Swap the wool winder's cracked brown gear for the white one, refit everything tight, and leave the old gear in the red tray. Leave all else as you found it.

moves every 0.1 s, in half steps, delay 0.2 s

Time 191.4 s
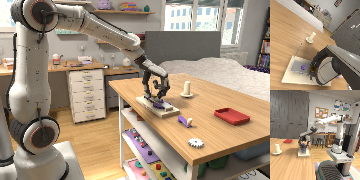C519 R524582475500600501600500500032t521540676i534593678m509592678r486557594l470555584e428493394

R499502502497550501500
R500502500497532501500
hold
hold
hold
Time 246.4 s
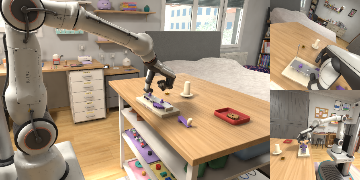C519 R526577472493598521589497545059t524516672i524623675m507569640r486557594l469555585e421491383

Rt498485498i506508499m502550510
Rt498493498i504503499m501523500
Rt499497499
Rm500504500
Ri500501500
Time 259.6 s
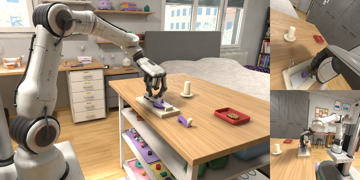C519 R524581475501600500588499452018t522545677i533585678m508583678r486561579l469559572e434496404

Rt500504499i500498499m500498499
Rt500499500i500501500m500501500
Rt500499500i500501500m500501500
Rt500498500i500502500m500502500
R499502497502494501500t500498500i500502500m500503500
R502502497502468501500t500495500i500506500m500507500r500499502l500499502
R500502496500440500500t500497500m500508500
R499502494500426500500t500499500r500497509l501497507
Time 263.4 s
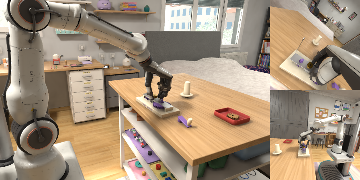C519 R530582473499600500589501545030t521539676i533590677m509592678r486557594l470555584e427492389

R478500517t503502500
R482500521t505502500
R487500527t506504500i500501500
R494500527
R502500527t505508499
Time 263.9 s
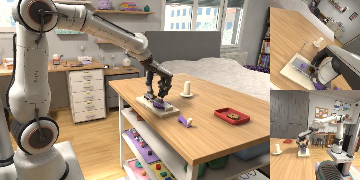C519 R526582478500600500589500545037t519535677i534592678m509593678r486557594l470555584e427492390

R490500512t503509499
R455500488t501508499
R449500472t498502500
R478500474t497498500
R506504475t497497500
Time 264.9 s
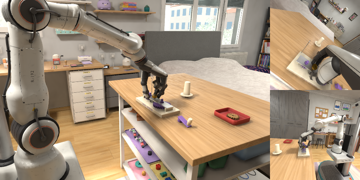C519 R521582474500600500589500545035t521540677i535597679m509595678r486557594l470555584e422491385

R520504484i498491498m501502500
R545504515i498488498m501504501
R544504531i499491498
R512502522i500499500m500502501
R484498514i500503501
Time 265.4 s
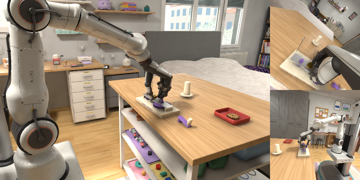C519 R530582473499600500589501545030t521539677i533590677m509592677r486557594l470555584e427492389

R479500515t503502500i501504501
R482500521t504502500
R487500527t506504500
R496500528
R503502528t505508499
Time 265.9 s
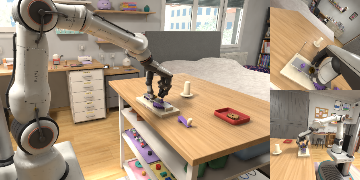C519 R526582477500600500589500545037t518535677i534593678m509593678r486557594l470555584e427492390

R488500511t503509498
R454500487t501508498
R451500473t499503499
R480500473t497498500
R505504474t497497501
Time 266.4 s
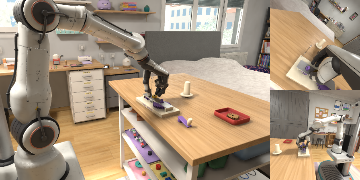C519 R520582480500600500589500545029t524543676i534593678m509594678r486557594l470555584e423492387

R511504472t498497501m499492498
R511502472m499490498
R512502470m499489497
R509504468i499497499m500491497
R507504467i498494499
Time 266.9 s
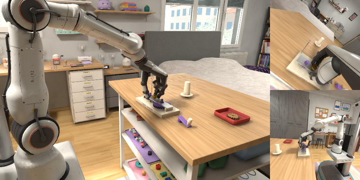C519 R522582473500600500589500545034t521540677i535598679m509593678r486557594l470555584e422491385

R506504487i497491499m500502501
R505504525i498488498m500504501
R503502540i498489498
Ri499491498m500502501
R500500504i500496499
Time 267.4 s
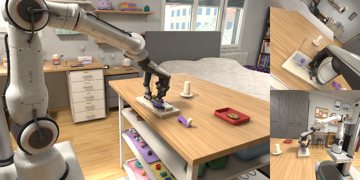C519 R524582474500600500589500545031t521540677i533591678m509592677r486557594l470555584e424492387

Ri501503500
Ri501504501
R515502495i501505501
R541502488
R541502488i500501500
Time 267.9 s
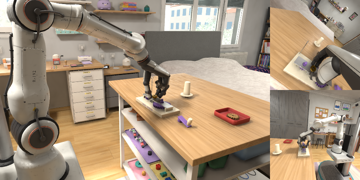C519 R524582475500600500589500545031t521540677i533592678m509593678r486557594l470555584e425492388

R511500498
R485500509t501504499
R478500517501500498500t502504499
R482500521t504505499
R486502529
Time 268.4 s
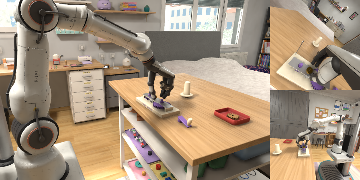C519 R527582475500600500589500545035t518537677i534593678m509593678r486557594l470555584e427492389

R492502531t506508499
R503500528t506510499
R489500514t504511498
R455500488t501510498
R449500472t499504499
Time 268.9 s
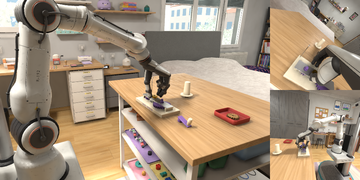C519 R525582482500600500589500545031t524541677i534593678m509593678r486557594l470555584e428492392

R478498474t497497501
R505504474t497495501m500496498
R511504472t498495501m500492497
R509504470m500491497
R511502472m499490497
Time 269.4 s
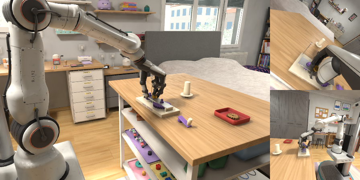C519 R520582476500600501589499545034t522541676i534593678m509599680r486557594l470555584e422491386

R511502469m499491497
R507504467i499494499
R520504484i498491498m500502500
R545504515i498489498m500504502
R544504531i499492498
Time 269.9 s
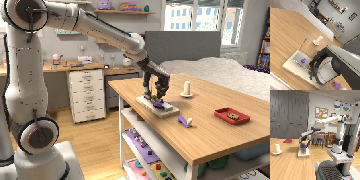C519 R524582470500600501589499545031t522540677i534596679m509589676r486557594l470555584e422491385

R512502522i501500500m500502501
R484500514i501503501
R478500517
R480500523t504502500
R487500527t506504500
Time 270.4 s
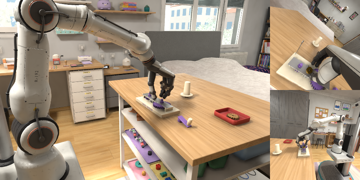C519 R528582475500600500589500545033t517538677i534592678m509593678r486557594l470555584e427492389

R493502529t507506499
R502502527t506509499
R490500512t503510498
R457498489t501510498
R451498473t501508498
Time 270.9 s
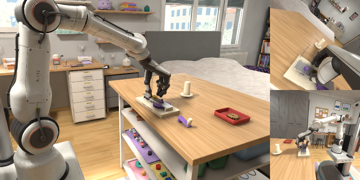C519 R525583481500600500589500545037t523535678i534593678m509593678r486557594l470555584e428492391

R477500473t498499500
R505504474t497496501
R513504473m500493498
R512502470m500491498
R511502469m500490497
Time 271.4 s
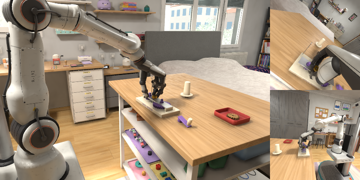C519 R520582476500600501589499545034t522541677i534593678m509599680r486557594l470555584e423491386

R508504469
R506504468m499495498
R520504484i498491498m500501500
R546502513i497489497m500503501
R545502529i498491498m500504501
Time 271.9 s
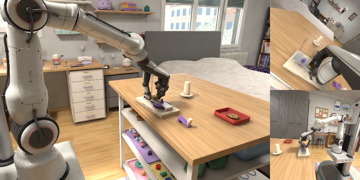C519 R523582470500600501589499545033t521540677i535600680m509589677r486557594l470555584e422491385

R512502522i500499500
R484500514i501503501
R478500517
R482500521t505502500
R487502527
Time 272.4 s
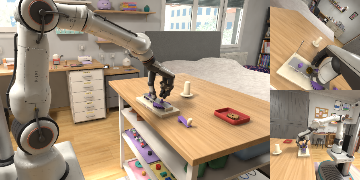C519 R527582475500600500589500545034t517537677i534592678m509593678r486557594l470555584e427492389

R495502530t507506499
R502500527t506508498
R488500511t504509498
R456500486t501508498
R449500472t498502500
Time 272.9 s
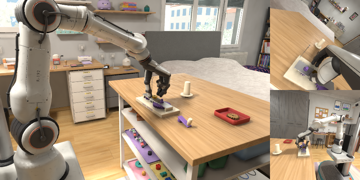C519 R525582482500600500589500545031t525541676i534593678m509593678r486557594l470555584e428492392

R478498474t497498501
R506502475t497497501
R511504472m500492498
R509504470m500491498
R512504470m500490497
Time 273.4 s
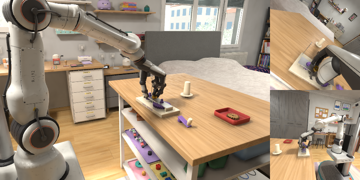C519 R520582476500600501589499545034t522541676i534593678m509599679r486557594l470555584e423491386

R511504469m499491497
R507504467i499494499
R505504489i498492499m500502501
R505504525i498489498m500504502
R504504538i498489498
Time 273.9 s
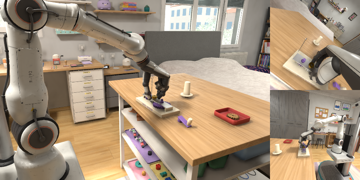C519 R523582470500600501589499545033t522540677i535600679m509589676r486557594l470555584e422491385

R501502524i499492498
Ri500498499m500501500
Ri501503501
Ri501505501
R513500494
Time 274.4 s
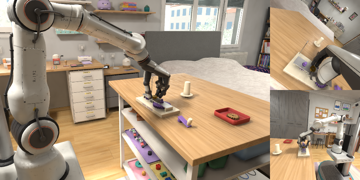C519 R524582475500600500589500545030t522540677i533589677m509593678r486557594l470555584e425492388

R538500489
R538502489
R510500499
R485500509
R478500517t502505499
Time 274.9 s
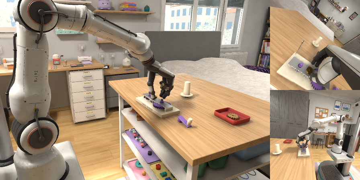C519 R529582474499600500589500545035t520537677i534593678m509593678r486557594l470555584e427492389

R483500523
R487500527t505505499
R495500530t506508499
R503502528
R489500514t503511498
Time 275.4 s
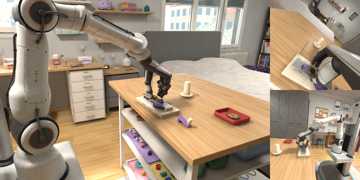C519 R526582479500600500589500545038t521534677i534593678m509593678r486557594l470555584e427492391

R454500487t501510498
R449500472t500506499
R478500474t498498501
R503504476t497495501
R510504473m500492498
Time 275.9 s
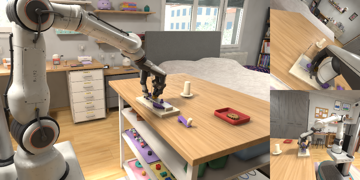C519 R519582478501600501589499545030t524545676i534593678m509600680r486557594l470555584e423491386

R511502472m500491497
R511502472m499489497
R509504470m499490497
R507502467i499495499
R507502485i498491498m500501500
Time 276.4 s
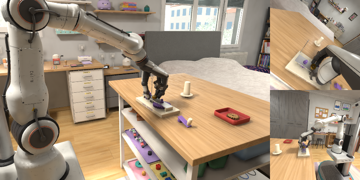C519 R522582472500600501589499545033t521540676i535600679m509590677r486557594l470555584e422491385

R505504525i497488498m500504501
R503504540500494500500i498489498
R498502525501482498500i499491498m500503501
R498502503502474497500i501500500
R499502497504472498500i501504501
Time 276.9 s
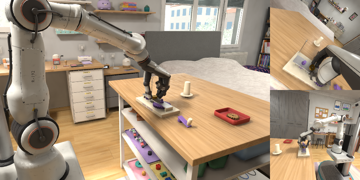C519 R524582475501600500586499550029t521540676i533589677m509592678r486557594l470555584e424492387

R498502499504472498500
R498502499504472498500i500503501
R499502497504478498500
hold
hold
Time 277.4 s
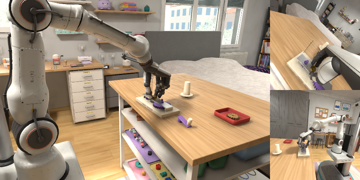C519 R524583475503600503571496570032t521540676i534593678m509593678r486557594l470555584e424492386

hold
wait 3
Rt500505500i500494500m500495500
hold
Ri500499499m500495500
Rt500504500m500495500
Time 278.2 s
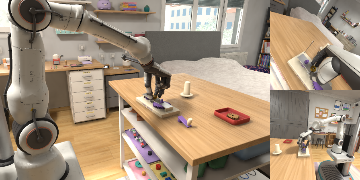C519 R524582475503600503571495570026t521543677i534592679m509589678r486557594l470555584e424492386

Rt500499500m500495500
Ri500499500m500495500
Rt500505499i500498500m500498499
Rt501515496i499494499m500494497r500501496l500501497
Rt502524493i499490497m500490495r500500496l501501496
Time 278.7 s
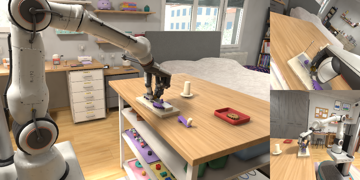C519 R524582475503600503571495570022t521544677i534591678m509585678r486557594l470555584e424492386

Ri499491497r500500496
Rt502525491i499493497m499488494r500500496l501501496
Rt502526491i498493498r500500496
R500502500500506500500t502527491i498492498m499486494r500500496l501501497
R500500500501518498500m500487495r499501496l500501497
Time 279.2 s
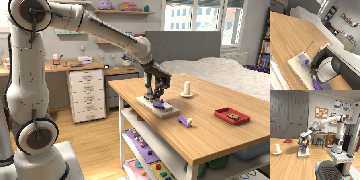C519 R524583475503600503572496570018t521547676i533587677m508584677r486557587l470557578e424492386

R500500500501528498500i499491497r499501496l500501497
R500500500501530498500
R500500500501530498500t504526491r500501497l500501497
R500500500499532497500
R501500498498532499500
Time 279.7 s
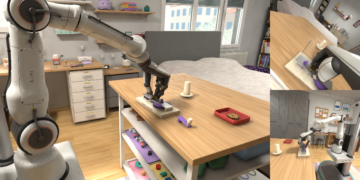C519 R523583475503600503585496552017t519548676i534586677m509585678r486558582l469558574e423491386

R501500498498530499500t506526491m499486494r500502498
R501500498498530499500
R501500498500532500500
R503500499500528500500
R501500498498518499500
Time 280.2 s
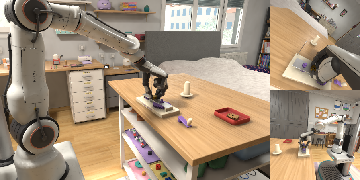C519 R523583475504600502597496525016t518548676i534586677m508584678r486560580l469559572e424492388

R501498498498512499500t509526491r499501499
R503498499500512500500
R502498501500510500500
R501498503501510498500
R501498503501516498500
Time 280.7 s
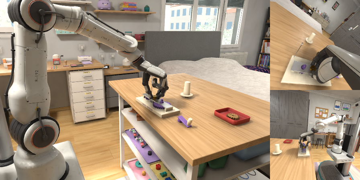C519 R523583475504600501599496511015t518548676i534586676m508582677r486561579l469559572e425492390

R501498503500524500500t510526491m500490495
R502498504500528500500
R502498504500530500500
R501498503500530500500
R501498503500532500500t511526491i497490497m500493497
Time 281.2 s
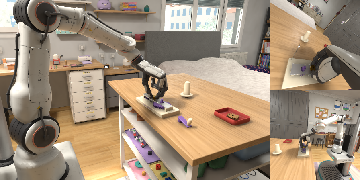C519 R523583475505600500599495488014t518549676i534587677m508580676r485561579l469559572e427493394

R499498502500532500500
R499498502500532500500
R499498502499526502500t513525491i498488496
R499500497500494500500
Rt515525491i498486495
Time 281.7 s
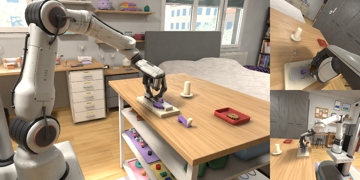C519 R523583475504600498594495465013t516550675i534589677m508579676r485561579l469559572e431495401

hold
Ri497484495m500499500
hold
hold
hold
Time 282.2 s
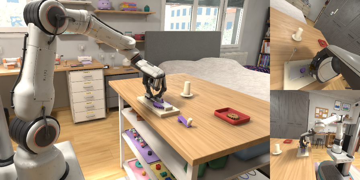C519 R523583475505600499596495471012t521550676i534591678m508576675r485561579l469559572e430494399

R500502500t507517495i498488497
Rt502505499i499496499
Rt499499500i500501500m500501500
Rt499498500m500502500
Rt500498500i500502500m500503500
R498502499t500498500i500502500m500504501
Rt501492500i500506500m500510501r500499502l500499502
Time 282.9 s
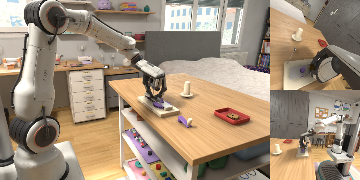C519 R524583475505600499595495471015t520548676i534593678m508577675r485561579l469559572e430494400

Rt501491500i500509500m500514502r500498506l501498505
Rm500513502r500498505l500498504
Rt500496501i500502500r500498509l501498507
R499500497t500496501i500501500m501506501l500500505
R499488497t500495500m501506500r500499506l501500504
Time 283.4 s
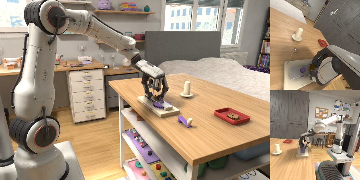C519 R523583475505600499595495471038t521539676i534602678m508594677r486558586l469557578e430494400

R500474496502498501500t500496500i499500500r500500503l501500502
R508466484504492500500i500498500r500500503l501500502
R516470468504486500500
R526478448508478503500l500499502
R534484436511472505500
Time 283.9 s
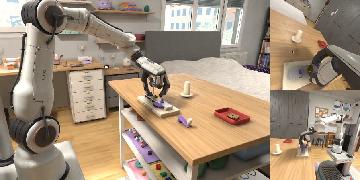C519 R525577472504600501597496476045t521534677i534600678m509599677r486557593l470556583e428493395

R538488429511468505500
R538490429512468503500
R537494431512470503500l501500500
R535500434512472503500
R534506439512472503500
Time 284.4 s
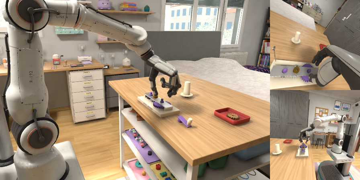C519 R534574457499599511600501502045t521533677i534600678m509600677r486557594l469555584e421491383

R532510442512474500500
R531514444512476500500
R530518446511476502500
R532518447511474502500
R530518450511476502500
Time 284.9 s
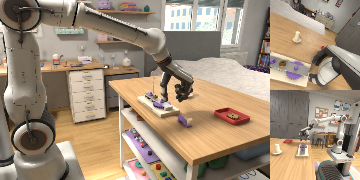C519 R544576440492597521595501530045t521533677i534600678m509600677r486557594l470555584e423491382

R526516452509478501500
R522514462506482502500
R514510474504488500500
R506506487503494499500
hold
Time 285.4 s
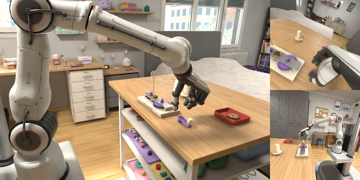C519 R550579430486596526588500547045t521533677i534600678m509600677r486557594l470555584e434493382

R498502499500500500500
hold
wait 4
R497500501
hold
hold
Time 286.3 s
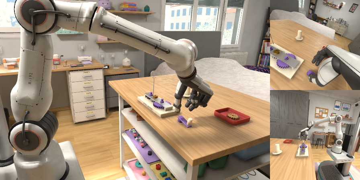C519 R550579429486596526588500548045t521533677i534600678m509600677r486557594l470555584e434493382

hold
R497516498500504500500
R496530495500508500500
R497540498500506500500
R497542498500504500500
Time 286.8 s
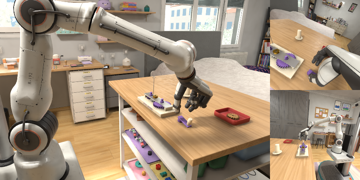C519 R550582429487596526589500545045t521533677i534600678m509600677r486557594l470555584e434493382

R498536499
R498526499
R498518499
R498516499
hold
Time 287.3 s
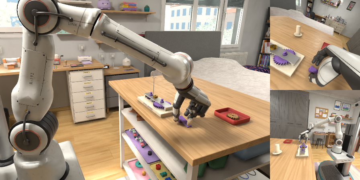C519 R550591428487596526590500544045t521533677i534600678m509600677r486557594l470555584e436493382

hold
hold
Rt500505500i500495500m500496501
hold
Rt500505500i500495500m500495500
Rt500504500i500495500m500494500
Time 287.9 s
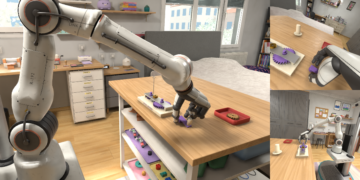C519 R550592428487596526590500543038t521537677i534596678m509597678r486557594l470555584e436493382

Rt500504500i500495500m500494500
Rt500504500i500495500m500495500
Rt500504500i500495500m500494500
Rt500504500i500495500m500494500
Rt500504500i500495500m500494500
